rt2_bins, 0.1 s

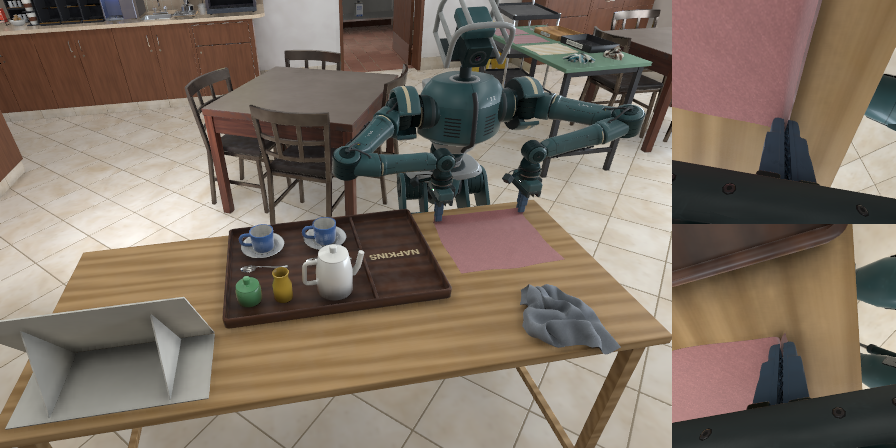R 285 -141 28, 1 1 -100, -100 -1 -1, 2. L 281 150 28, -1 -1 -100, -100 -2 1, 2. Base. Camera 1500 -610 863, -83 9 -56, 13 99 -4

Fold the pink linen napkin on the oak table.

0 130 128 134 129 129 128 255 131 128 134 129 129 128 242 128 128 128
